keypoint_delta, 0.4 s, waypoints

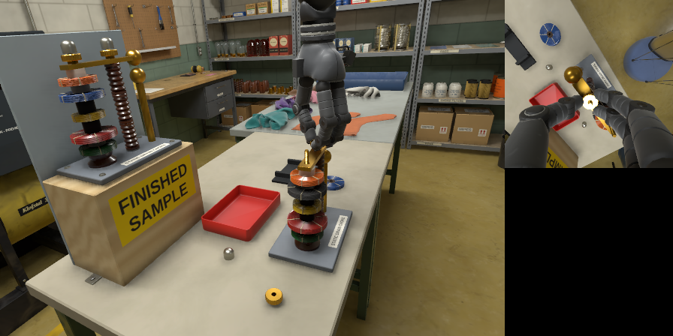R 114 206 588, 0 100 1, 42 1 -91, 17, tips 0 -21 176, 15 18 177, -15 18 177. Base. Camera 1306, -3 41 91, 100 8 0

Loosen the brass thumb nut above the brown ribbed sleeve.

R499498498495501474505501526t500514495i500490496m500492497 B500500500
